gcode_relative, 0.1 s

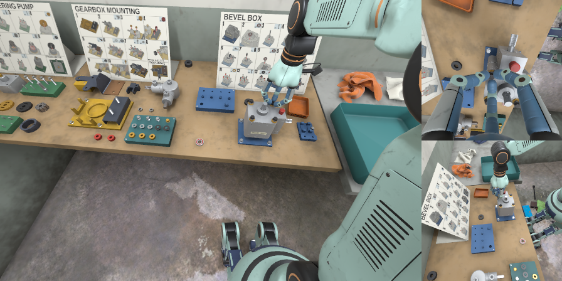R 469 -9 146, 0 0 -100, -88 47 0, 10, tips 0 -13 147, 12 5 147, -10 6 146. Camera 48 210 560, 53 0 -85, 0 -100 0

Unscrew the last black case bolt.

G91 G1 X0.0 Y0.0 Z0.0 A0.0 B0.0 C-12.7 S11.7
